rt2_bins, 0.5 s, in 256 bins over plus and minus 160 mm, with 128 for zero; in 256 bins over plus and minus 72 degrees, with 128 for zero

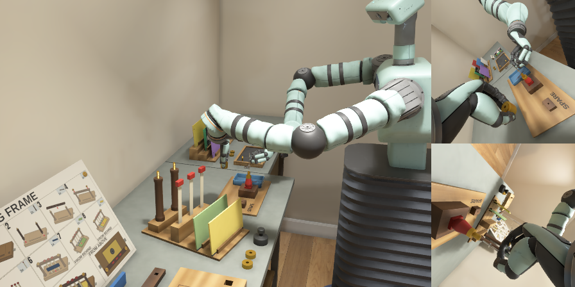R 501 131 144, 91 24 -34, -26 97 0, 0, tips 15 32 90, 17 43 91, 6 37 55. L 556 249 171, 0 0 -100, -17 99 0, 16, tips 13 -25 105, 17 -55 106, 3 -53 105. Base. Camera 202 1492 695, 28 -90 -33, -96 -30 0

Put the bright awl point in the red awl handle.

0 128 128 125 128 127 128 254 128 128 128 128 128 128 128 128 128 128 128 128 128 128 128 252 128 128 128 128 128 128 128 128 128 128 128 128
